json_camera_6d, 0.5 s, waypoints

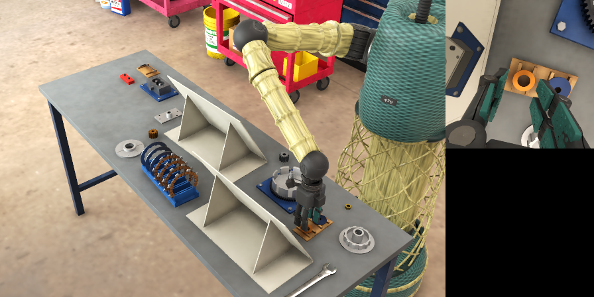R 275 231 1700, 1 79 62, 76 -41 50, 45. Camera 1301, -1 -79 -62
{"arm": {"position": [0.275, 0.231, 1.700], "rotation": [-0.648, -0.466, 0.603, 0.762, -0.406, 0.505], "gripper": 0.045}}

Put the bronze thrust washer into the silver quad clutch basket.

{"arm": {"position": [0.278, 0.256, 1.727], "rotation": [-0.648, -0.466, 0.603, 0.762, -0.401, 0.509], "gripper": 0.045}}
